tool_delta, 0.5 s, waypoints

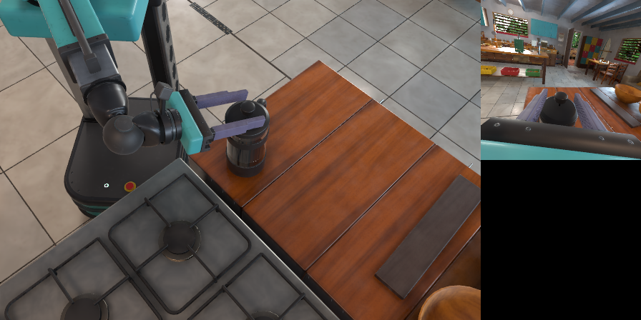R 31 676 544, 88 23 43, 44 -1 -90, 68. Camera 849, 1 85 52, 100 -2 0

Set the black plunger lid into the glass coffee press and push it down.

R513500485500500500501
